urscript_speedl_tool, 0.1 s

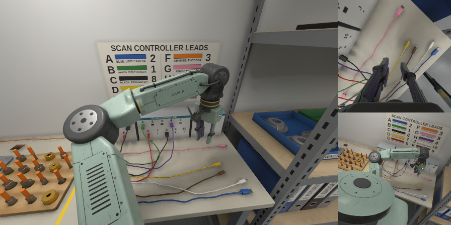R 141 348 412, 3 100 3, 68 0 -73, 30. Base. Camera 490, 0 49 87, 100 0 0

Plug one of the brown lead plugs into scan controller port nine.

speedl(in_tool([0.042, 0.199, 0.053, -0.01, 0.02, 1.13]), a=5)
rq_move(191)
set_base([0.000, 0.000, 0.00])
